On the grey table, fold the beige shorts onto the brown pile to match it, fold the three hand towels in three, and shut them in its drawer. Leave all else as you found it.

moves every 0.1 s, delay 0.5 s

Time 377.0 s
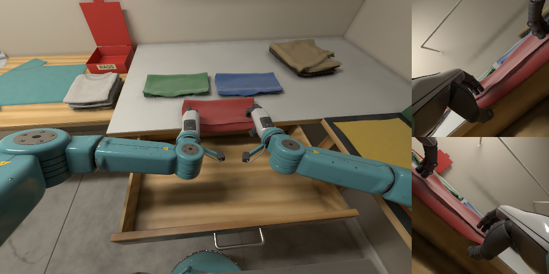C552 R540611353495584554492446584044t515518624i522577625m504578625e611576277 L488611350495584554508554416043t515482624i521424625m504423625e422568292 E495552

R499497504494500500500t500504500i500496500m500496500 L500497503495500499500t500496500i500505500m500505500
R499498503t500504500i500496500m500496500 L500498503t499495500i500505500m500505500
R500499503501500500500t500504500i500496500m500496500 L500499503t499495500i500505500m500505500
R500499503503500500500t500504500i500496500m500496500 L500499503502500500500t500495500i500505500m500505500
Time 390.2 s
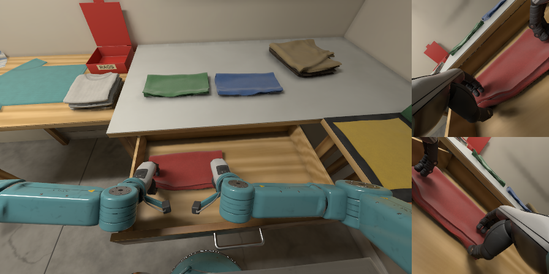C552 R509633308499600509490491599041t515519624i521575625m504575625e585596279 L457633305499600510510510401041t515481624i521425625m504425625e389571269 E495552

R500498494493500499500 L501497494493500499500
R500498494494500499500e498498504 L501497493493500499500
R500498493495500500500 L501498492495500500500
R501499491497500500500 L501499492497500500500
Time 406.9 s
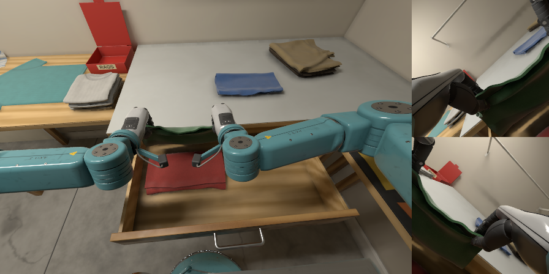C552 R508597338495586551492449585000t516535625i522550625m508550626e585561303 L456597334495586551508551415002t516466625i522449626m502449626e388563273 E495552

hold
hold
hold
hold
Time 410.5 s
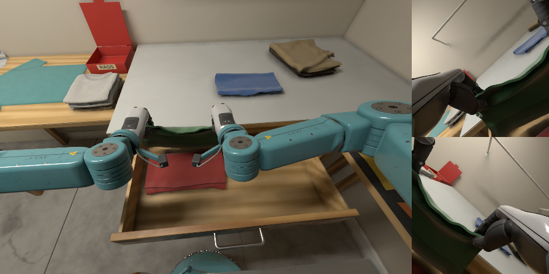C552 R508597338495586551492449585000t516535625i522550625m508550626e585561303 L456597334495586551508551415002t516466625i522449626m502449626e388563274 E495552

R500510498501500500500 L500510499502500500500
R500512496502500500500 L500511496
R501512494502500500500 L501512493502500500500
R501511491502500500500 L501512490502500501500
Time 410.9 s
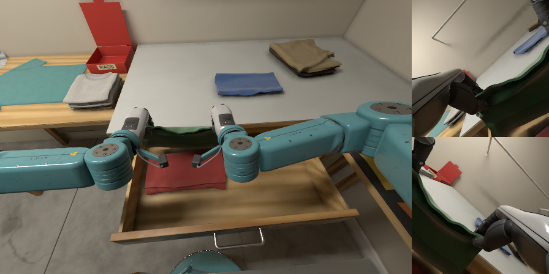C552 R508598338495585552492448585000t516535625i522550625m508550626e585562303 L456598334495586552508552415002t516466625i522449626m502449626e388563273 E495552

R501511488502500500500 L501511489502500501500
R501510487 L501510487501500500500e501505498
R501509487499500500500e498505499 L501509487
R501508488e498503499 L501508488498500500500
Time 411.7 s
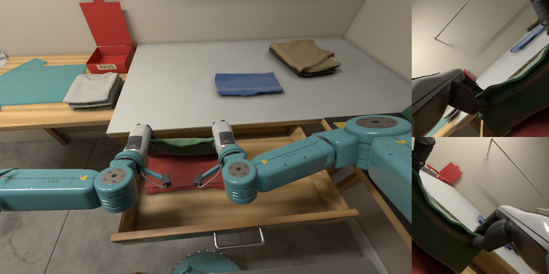C552 R509607330494584555492445583000t516535625i522550625m508550626e584569301 L457607327495583555508555417002t516466625i522449626m502449626e389569270 E495552

R501510489496500499500 L501509489496500499500
R501510489496500500500 L501510489496500499500
R502510489496500500500 L501511489496500500500
R501511489495500499500 L501511490496500500500
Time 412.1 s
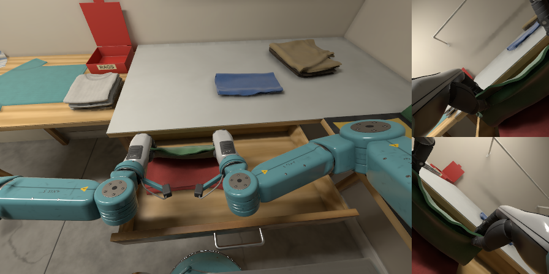C552 R509611325494585552492448585000t516535625i522550625m508550626e584572299 L457611322495586551508552415002t516466625i522449626m502449626e389572269 E495552

R501511490495500499500e498503499 L501511490496500500500
R501511491495500500500e499502499 L501511490494500499500
R501511491494500500500 L501511491493500499500
R501512491493500499500 L500512492493500500500
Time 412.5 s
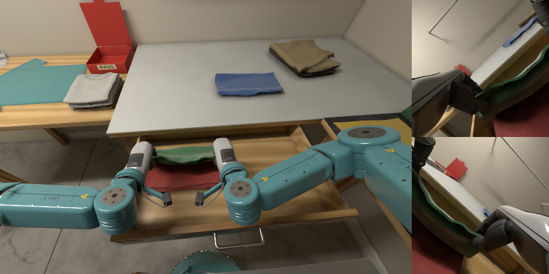C552 R510615321495588547492452587000t516535625i522550625m508550626e583575298 L458615317496588547508547412002t516466625i522450626m502449626e389574267 E495552

R500512492493500499500 L500512492494500500500e500500500
R500511494494500499500 L500511493494500499500
R501510495494500500500 L501510495494500499500
R501510496494500500500 L500510496494500500500
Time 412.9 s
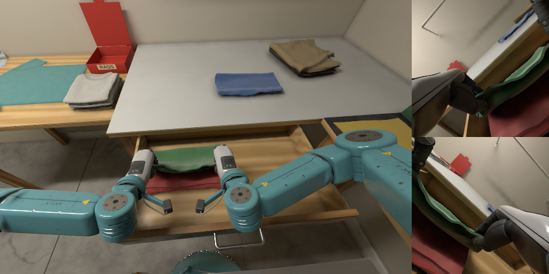C552 R510621316496592539491461592000t516535625i522549625m508550626e583576297 L458621312496592539509539408002t516466625i522450626m503449625e389575266 E495552

R500508498495500500500 L500508498495500500500
R500506499497500500500 L500506499497500500500
R500504500498500499500 L500505499498500500500
R500503500 L500502499498500500500
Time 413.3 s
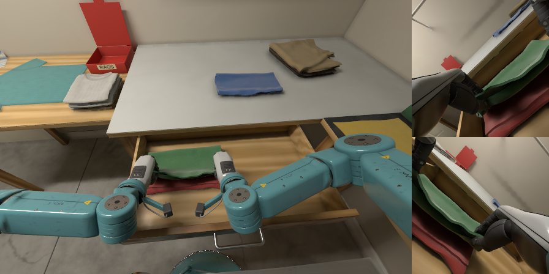C552 R510625313497595531491468594000t516535625i522549625m508550626e584578296 L458625310497595531509532406002t516467626i522450626m503449625e389576266 E495552

R500501500499500500500 L500500500
hold
hold
hold
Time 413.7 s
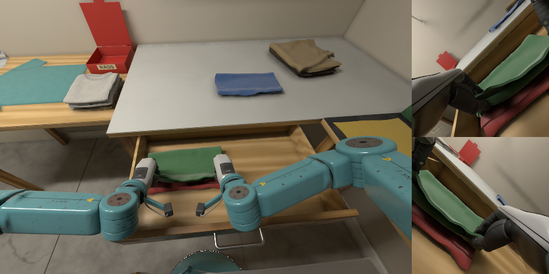C552 R510628312497596526491473596000t516535625i522549625m508550626e584579295 L458628309497596526509527404002t516467626i522450626m503449625e389576266 E495552

R500500499499500500500t504537482i496477488 L500501498499500499500t504460481
R500501498497500500500t502526489i498487494m497495496 L501502497498500499500t502472488i498514493m502503496
R500501498496500500500t500503497i499510501m498510499 L501501497497500500500t500496497i499493500m501488500
R500501499496500499500t499487499i499521500m499523500 L500500498496500500500t499513499i500478500m501482500
R500499498496500499500t499483500i496526500m499520500 L500499498495500500500t499516499i499478500m501484500
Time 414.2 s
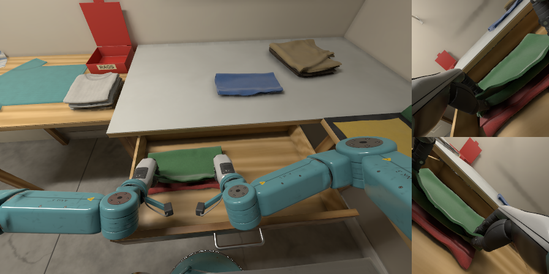C552 R510628312497597526491474596000t516535625i522549625m508550626e584579295 L458628309497597525509525404002t516467626i522450626m503449625e389576266 E495552

R500498497496500500500t500481500i497522498m498518499 L500498498495500499500t500518499i499479498m501483500
R501498497495500500500t500491500i499510499m498507499e501495503 L500498497495500499500t500507500i499491499m500491500
R500498497495500500500t500498500i500502500m499503500 L500498497495500500500i500498499m500496500
R500498497495500499500i501498501 L500498497495500500500t500498501i500502501
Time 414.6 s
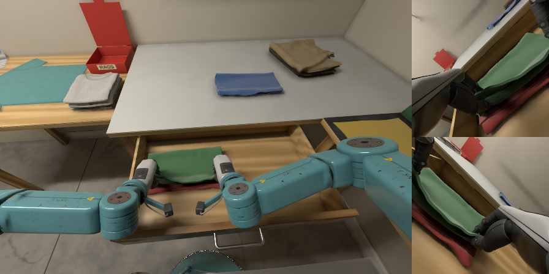C552 R510629311498598521491479597008t515535623i523557626m505559625e585578295 L459629307498598521509521403011t515467624i521442626m504439625e389576266 E495552

R500498497495500499500 L501498497495500499500
R500499497495500500500t500501500 L500499497495500499500t500499500
R500499497495500500500 L500499497495500500500e500494504
R501499496494500499500 L500499496495500500500
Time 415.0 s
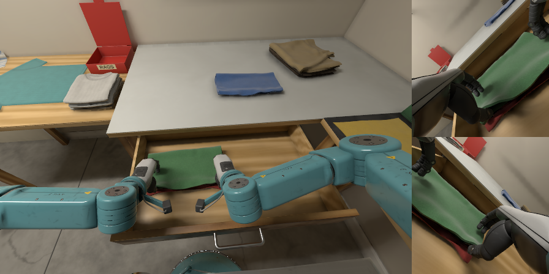C552 R511628310498599514491486599043t515518624i521576625m504575625e585577296 L459628306499599514509514401043t515482624i521424625m504425625e389575266 E495552

R501499495494500499500 L501499495494500500500
R501499495493500499500 L501499495493500499500
R501499495492500499500 L501499495492500499500
R500499495491500499500 L500499495491500499500
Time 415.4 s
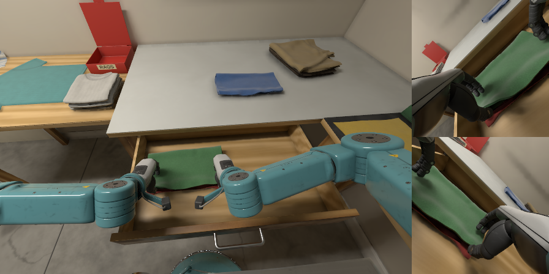C552 R511627308499600507491493599041t515519624i521574625m504575625e585576296 L459627304500600506509507401040t515481625i521426626m504425625e389573267 E495552

R500498494491500500500 L500498494491500499500
R500498493494500500500 L500498493494500500500
R501498492 L501498492
R501498491499500500500 L501498491499500500500
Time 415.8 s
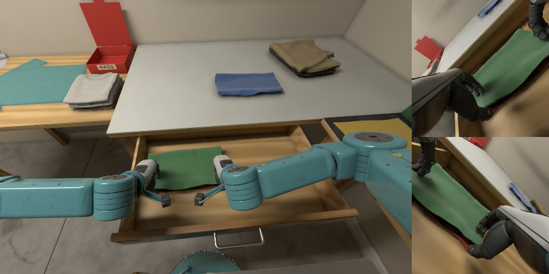C552 R511627305501600495490505599041t515519624i521574625m504575625e586576297 L459627301501600495509495401040t515481624i521426626m504425625e389572268 E495552

R501498491 L501498491
R501499491499500500500e498500501 L501498491499500500500
R501498491e498499502 L501498492
R500492497 L500492496499500500500
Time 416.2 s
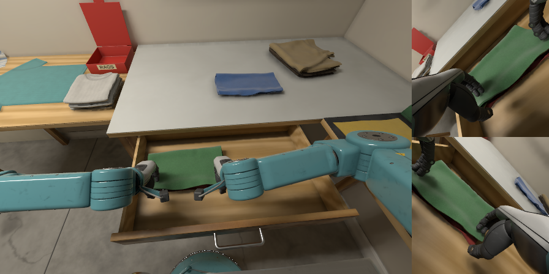C552 R511626302501599488490512599041t515519624i521574625m504575625e586575297 L459626298501599488509488401040t515481624i521426626m504425625e388571269 E495552

R499485503 L500486503
R499481512502500500500 L499481513502500500500e499487507
R499479520504500500500 L498479520504500500500e499485508
R498478524504500500500 L498478523504500501500
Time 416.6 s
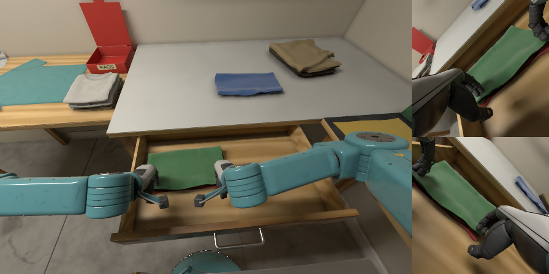C552 R512625298501599486491514599041t515519624i521574625m504575625e585575297 L460625295501599487509487401040t515481624i521426626m504425625e388571268 E495552

R498479522504500500500 L498479522504500501500
R499487514 L499487514503500500500
hold
hold
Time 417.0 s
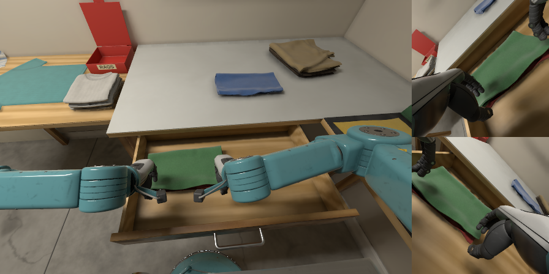C552 R511616304500600490490510599041t515519624i521574625m504575625e585571299 L459617300501599490509490401040t515481624i521426626m504425625e388567271 E495552

R500500500 L500500500
hold
B499492500
B499479500
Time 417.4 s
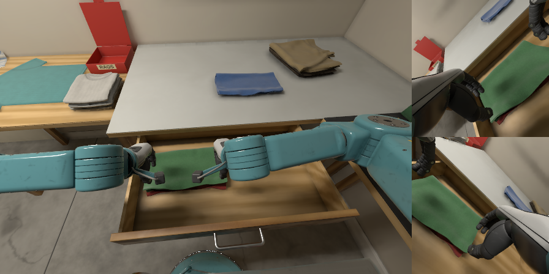C552 R511612309500600493490507599041t515519624i521574625m504575625e585568301 L459612305501600493509493401040t515481624i521426626m504425625e388564273 E495552

B500464500
B500453499
B499446499
B499443499
B499445500
B500452500
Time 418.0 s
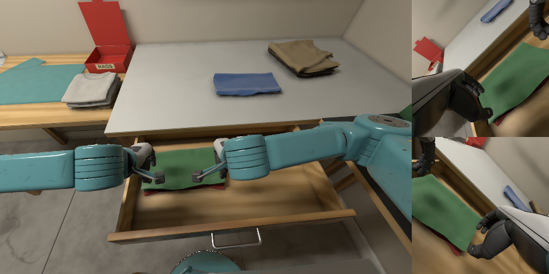C552 R511612309501600493490507599041t515519624i521574625m504575625e585568301 L459612305501600493509493401040t515481624i521426626m504425625e388564273 E495552

B500463499
B500476499
B499490500
hold
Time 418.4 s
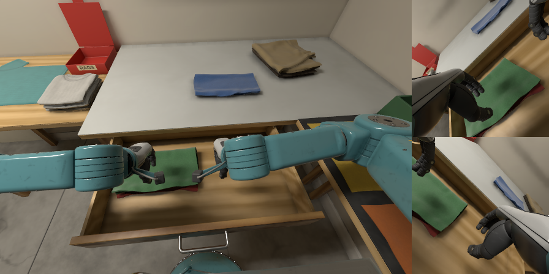C552 R511612309500600493490507599041t515519624i521574625m504575625e585568301 L459612305501600493509493401040t515481624i521426626m504425625e388564273 E495552

hold
hold
hold
hold
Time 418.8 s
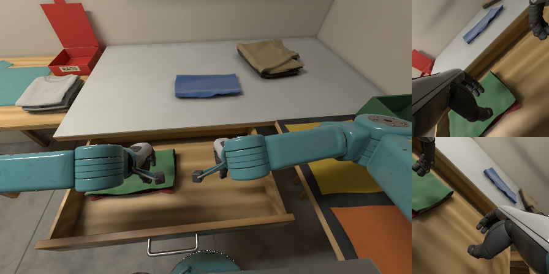C552 R510612309500600493490507599041t515519624i521574625m504575625e585568301 L459612305500600493509493401040t515481624i521426626m504425625e387564273 E495552

hold
R502496505501500500500t500495500i500505500m500504500 L502496505501500500500t500505500i500495500m500495500
R504492511503500500500 L504492511503500500500
R506489517505500500500 L506488517505500501500
